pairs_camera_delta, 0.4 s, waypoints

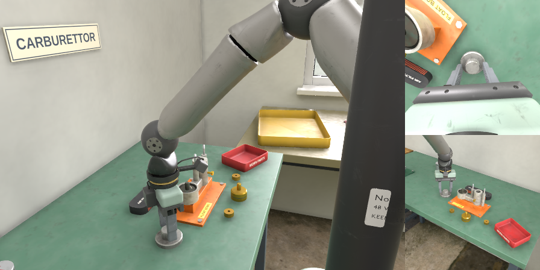R -80 215 698, 3 93 36, 42 31 -85, 48. Camera 482, -3 -93 -36

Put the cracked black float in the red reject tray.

position x=+8 y=-71 z=+16 rotation rx=+0.7 ry=+16.7 rz=+6.5 grip=-26
